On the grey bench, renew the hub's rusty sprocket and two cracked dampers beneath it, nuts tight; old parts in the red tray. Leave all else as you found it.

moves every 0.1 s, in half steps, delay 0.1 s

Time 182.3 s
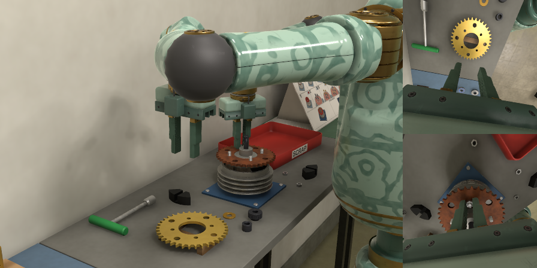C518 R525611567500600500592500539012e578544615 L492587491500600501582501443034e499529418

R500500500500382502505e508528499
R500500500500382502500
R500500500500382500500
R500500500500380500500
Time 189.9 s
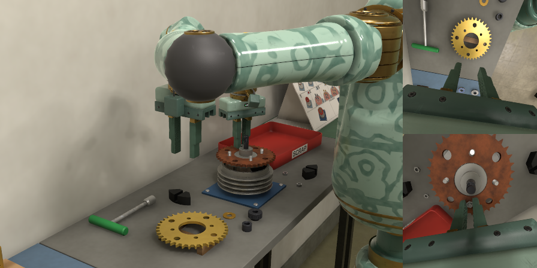C518 R524610567500600500417500445012e582561611 L492587491500600501582501443034e499529418

R502498500500380502500
R502498500500382500500
R500498500502382500500e504522487
R500498500500382500500
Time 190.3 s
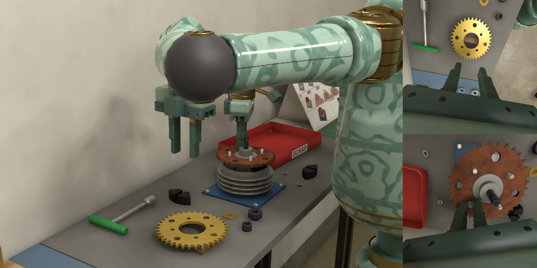C518 R524610567499600500479500402012e583566610 L492587491500600501582501443034e499529418

R500498500500380500500
R502498500500388502500
R502498500500430502500
R502498500500474500500
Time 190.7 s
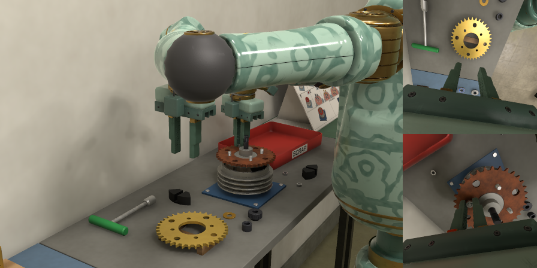C518 R524610566499600500568501427012e584570607 L492587491500600501582501443034e499529418

hold
hold
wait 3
R502496500
hold
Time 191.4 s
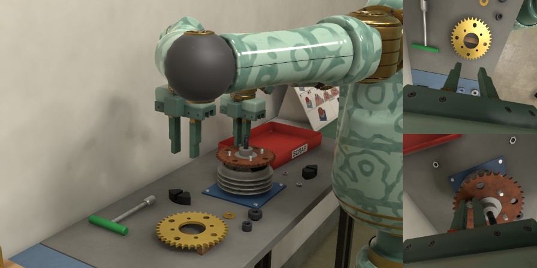C518 R525610566499600500576501435012e584570607 L492587491500600501582501443034e499529418

hold
R500498500500500500510
R500498500500500500509
R502498500500508500500e500502498
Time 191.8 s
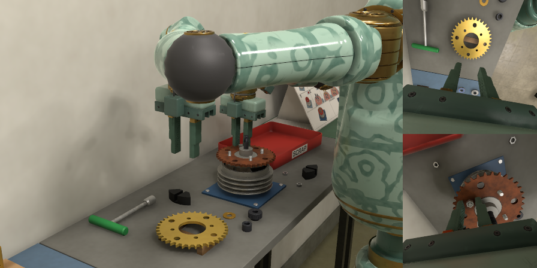C518 R525610567499600500576501435022e584570607 L492587491500600501582501443034e499529418

R502498500500548500500e500496502
R502500498500592500500
R500500500500614500500
R500500500500618500500
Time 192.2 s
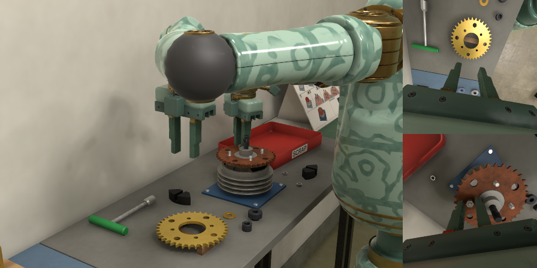C518 R525610567499600500540501408021e584569608 L492587491500600501582501443034e499529418

R500498500500620500500e494480511
R502498498500618500500
R502500498498618500500
R500498500498618500500e496480510
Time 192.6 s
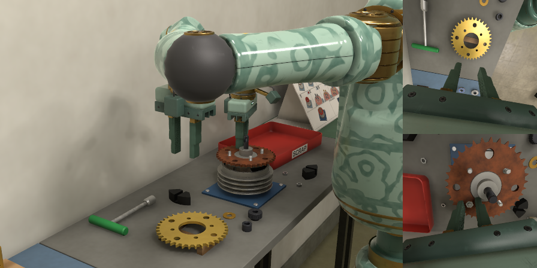C518 R525610566499600500456500410021e583564610 L492587491500600501582501443034e499529418

R502498500500620500500
R502498500500620500500
R500500500500620500500e495480505
R500500500498618498500
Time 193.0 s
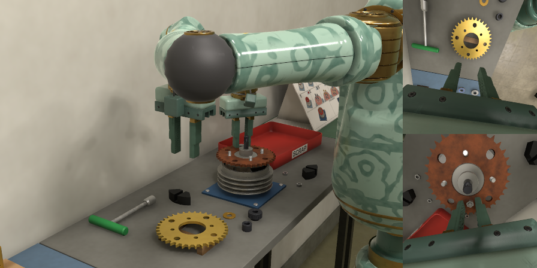C518 R525610567499600500403499477021e582559612 L492587491500600501582501443034e499529418

R500498500498618500500
R502498500500618500500
R502498500500618500500e495482505
R500500500500618498500
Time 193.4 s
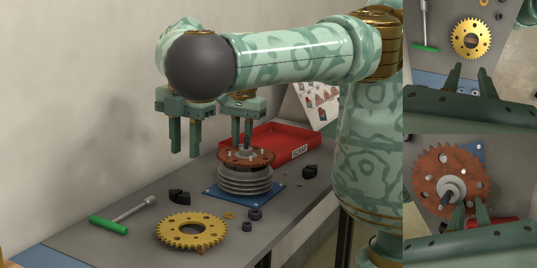C518 R525610567499600500414499550021e581555614 L492587491500600501582501443034e499529418

R500500500500620500500
R500498498500620500500
R502498498498618500500
R502498500498620500500e497482504
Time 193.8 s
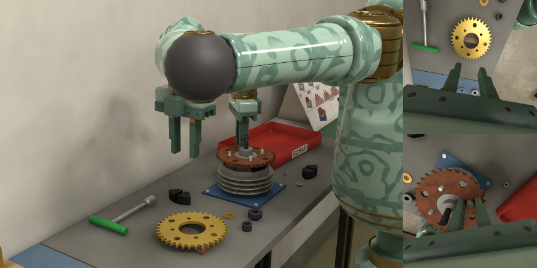C518 R525610566499600500494500600021e579550615 L492587491500600501582501443034e499529418

R502500500500618500500
R500500500500618500500
R500498498500618500500
R500498500500612500488
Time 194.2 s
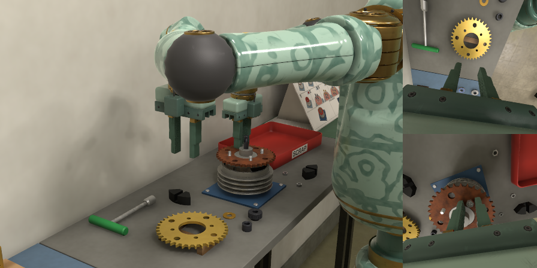C518 R525610567499600500564500577021e578545615 L492587491500600501582501443034e499529418

R500498500500570500500
R502498500498526500500
hold
R500498500500492500497
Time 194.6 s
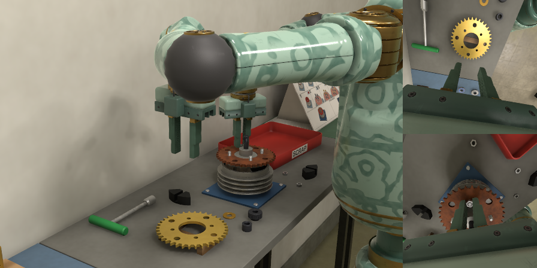C518 R525610567499600500594501533012e577542615 L492587491500600501582501443034e499529418

R500498500500452500497e502516498
R500498500500408500497
R502498500500384500505
R502498500500382502500
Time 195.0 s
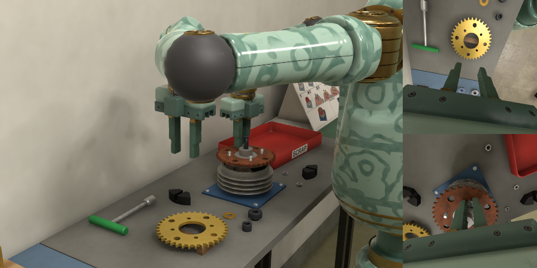C518 R525610567500600500571500571012e578545615 L492587491500600501582501443034e499529418

R502498500500382502500
R500498500500382500500
R500498500500380500500e505528495
R500498500500380502500
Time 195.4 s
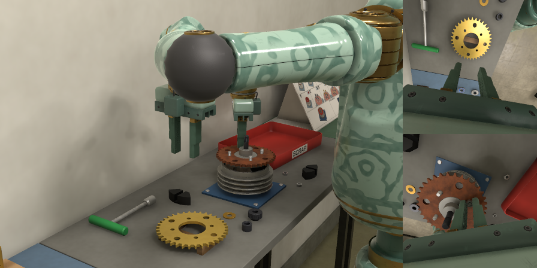C518 R525610567500600500492500600012e579549615 L492587491500600501582501443034e499529418

R502498500500380502500
R502498500502382500500
R502498500502382500500
R500498498500382500500
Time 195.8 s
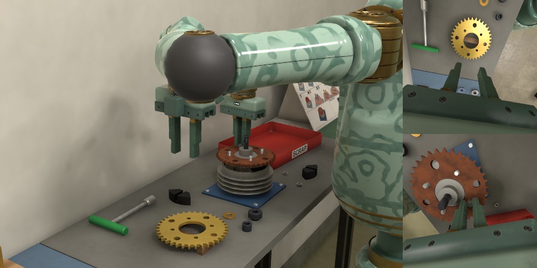C518 R525610567499600500425500566012e580554614 L492587491500600501582501443034e499529418

R500498498500380500500e507526493
R502498498500380502500
R502498498500380502500
R502498500500382500500
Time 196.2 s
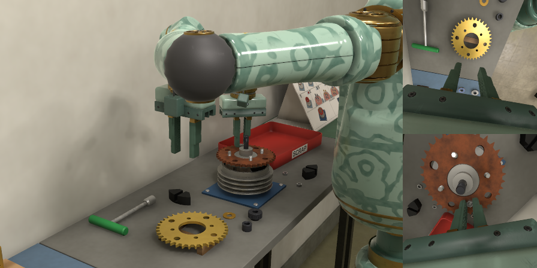C518 R525610567499600500403499474012e581559612 L492587491500600501582501443034e499529418

R500498500500382500500e504524488
R500498500500380500500
R500498500500380500500
R502498500500380502500
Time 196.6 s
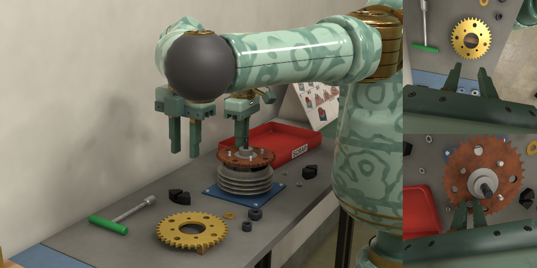C518 R525610567500600500458500409012e582563610 L492587491500600501582501443034e499529418

R502498500500382502500e506524489
R502498500500380500500
R500496500500380500500
R500492500500388500500
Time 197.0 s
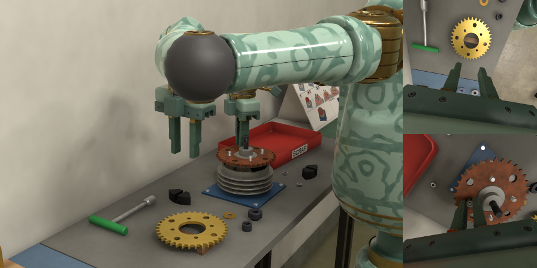C518 R525610567499600500542500409012e583568608 L492587491500600501582501443034e499529418

R500494500500430500500e502512490
R502498500500474500500
hold
hold
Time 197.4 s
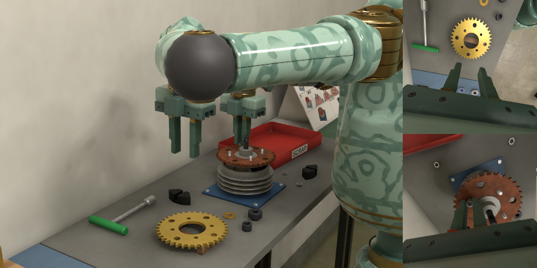C518 R525609567499600500576500435012e584570607 L492587491500600502582501443034e499529418

R500470500
R500446502500508500500
R494454513500542500500
R490482525500580500500
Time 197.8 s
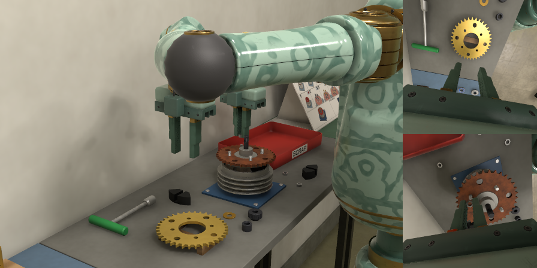C518 R525603567499600500575501433012e582566609 L492587491500600501582501443034e499529418

R484506536500600500500e504484515
R481522543500604500500
R481532543500604500500
R481536541500604500500
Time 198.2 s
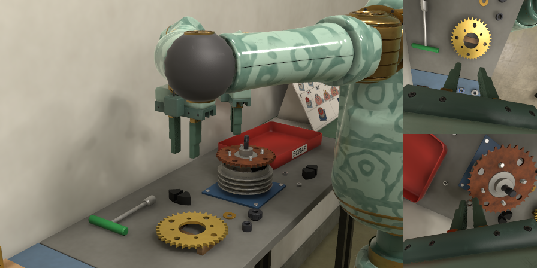C518 R521604575500600500508500400012e582561612 L492587491500600501582501443034e499529418

R481538541500604500500
R483538542500604500500e506512499
R484540538502602502500
R484542536502602502500
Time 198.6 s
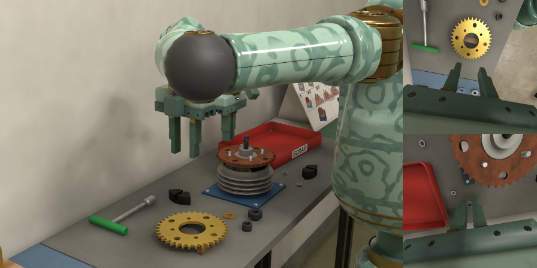C518 R517611583500600500444500417012e583562613 L492587491500600501582501443034e499529418

R485542532500604500500
R487542528500604500500
R490540521502604500500
R496536513502596500500
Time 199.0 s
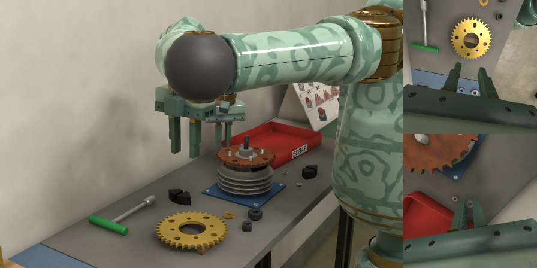C518 R513622591500600500401500488012e584564611 L492587491500600501582501443034e499529418

R499540506500560500500
R500546502
R500544500
R500534500500500502500
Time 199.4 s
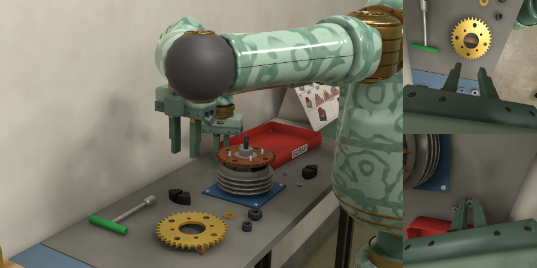C518 R513631592500600500403500524012e583567609 L492587491500600501582501443034e499529418

R502524498
R500514500
R500506500
hold
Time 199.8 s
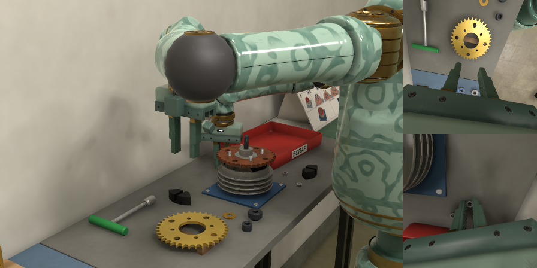C518 R513635592499600500403499524012e584570607 L492587491500600501582501443034e499529418

hold
hold
R502498500
R502496500500500500511
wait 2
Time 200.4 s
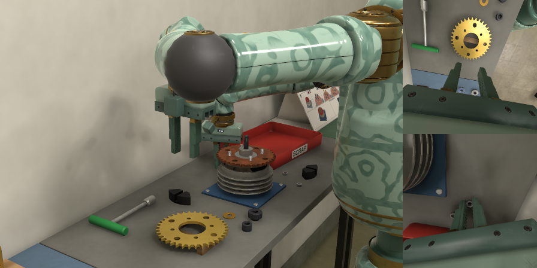C518 R513635592499600500403499524012e584570607 L492587491500600501582501443034e499529418

hold
R500494498
R500470498
R502446500498506502500
R509444495482532511500
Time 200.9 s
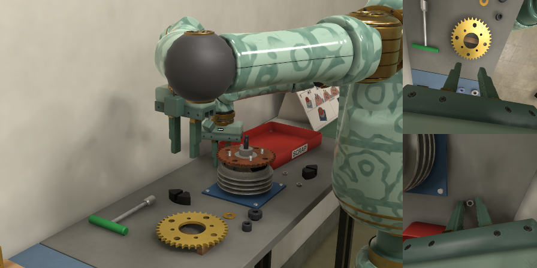C518 R513633592499600500403499524023e584569608 L492587491500600501582501443034e499529418

R520456489462560520500
R537466486450574522500
R545470485444576519500
R551474484437574512500
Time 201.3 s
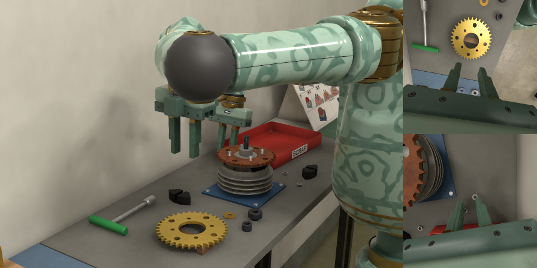C518 R517623590484597481418498557023e597569618 L492587491500600502582501443034e499529418

R554476483432570507500
R554478483429564500500
R554478483426560496500
R554478483420556491500
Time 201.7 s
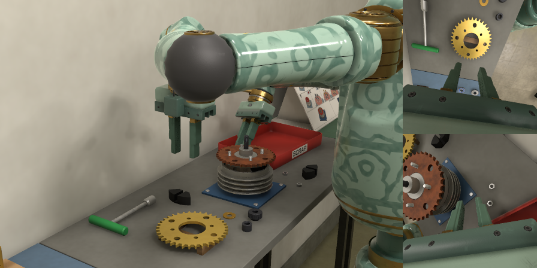C518 R528618586461579452455529585023e621574623 L492587491500600502582501443034e499529418

R556478483417550488500
R554478481415544484500
R550480480412538481500
R537482474410530479500
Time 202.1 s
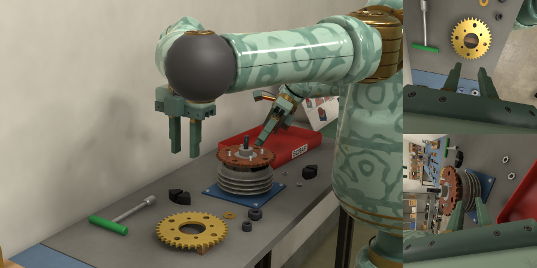C518 R539613583445548432489577563023e642577622 L492587491500600502582501443034e499529418

R521486471414522480500
R501494472445512487500
R486502475479504494500
R483504479
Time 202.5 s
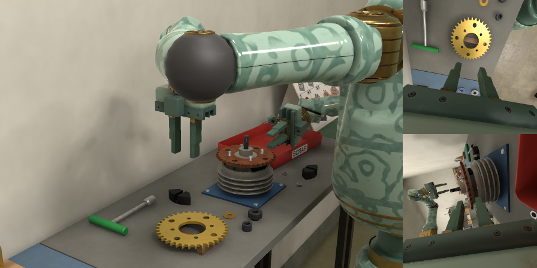C518 R544610577437516424508599514023e649583615 L492587491500600501582501443034e499529418

R490502486
R497500493
R498500498
hold
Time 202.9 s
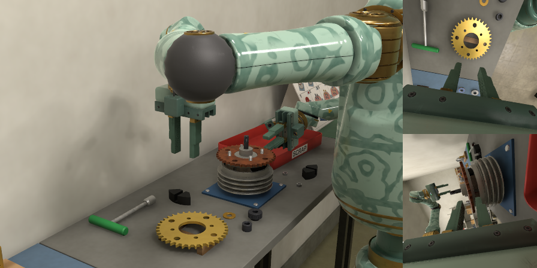C518 R541611574437515424509599512023e646585614 L492587491500600501582501443034e499529418

hold
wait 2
R497502493
R490506488
R481508479
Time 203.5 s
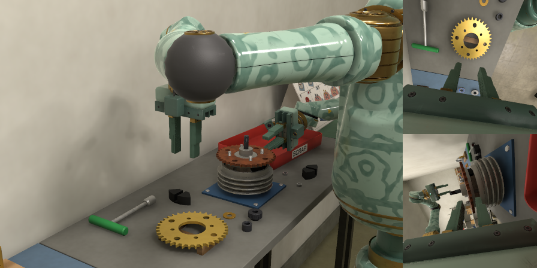C518 R541611573437515424509599512023e646585614 L492587491500600501582501443034e499529418

R478506472
R484502477
R490502486
hold
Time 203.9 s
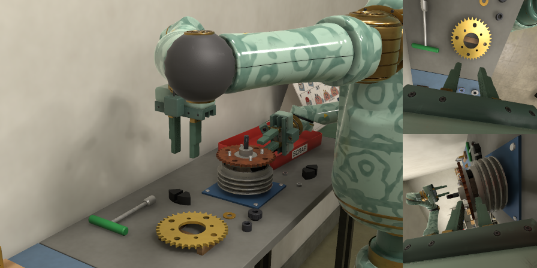C518 R537613569437514424509599512023e642587612 L492587491500600501582501443034e499529418

R500500500500500500477
hold
hold
hold
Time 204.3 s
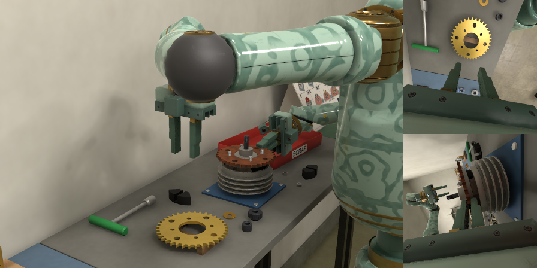C518 R536612568437514423509599511007e642588611 L492587491500600501582501443034e499529418

hold
hold
R500486500
R500468500
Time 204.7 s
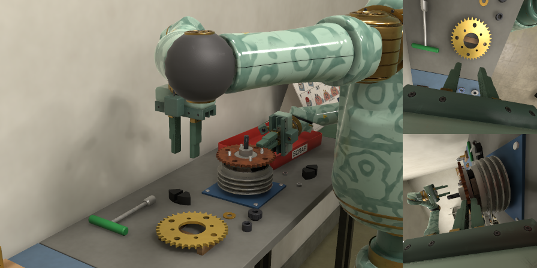C518 R536612568437513423508599510006e642588611 L492587491500600501582501443034e499529418

R502458500
R502456500
R502452500
R502450500
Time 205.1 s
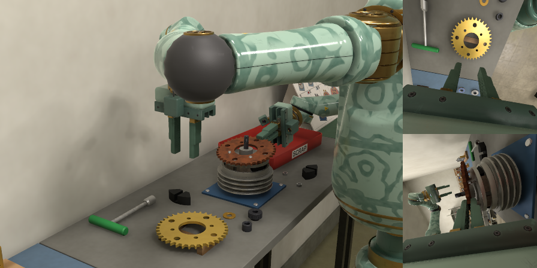C518 R536605568437517424510599513005e643584615 L492587491500600501582501443034e499529418

R502450500
R500450500
R498452500
R501454504
